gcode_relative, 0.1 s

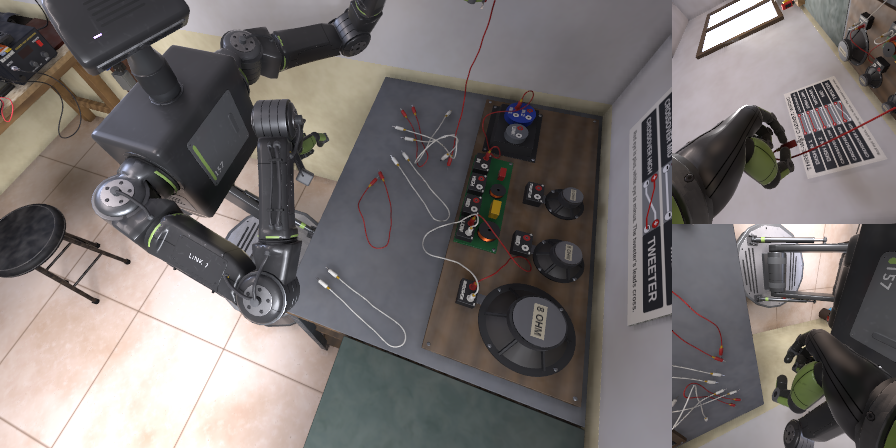R 292 85 218, 32 76 -57, -68 -23 -70, 10, tips 17 29 106, 18 65 107, 6 44 74, -10 40 66, -21 39 60. L 559 355 439, 95 13 -28, -18 97 -14, 0, tips 18 -35 107, 20 -56 108, 7 -45 63, -10 -43 56, -22 -42 51. Base. Camera 567 -359 807, -24 40 -88, 93 36 -9

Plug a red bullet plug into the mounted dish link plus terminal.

T1 G91 G1 X0.0 Y0.0 Z0.0 A0.0 B0.0 C0.0 S10.5
T2 G91 G1 X0.0 Y1.4 Z14.9 A2.2 B-2.3 C-0.2 S0.0
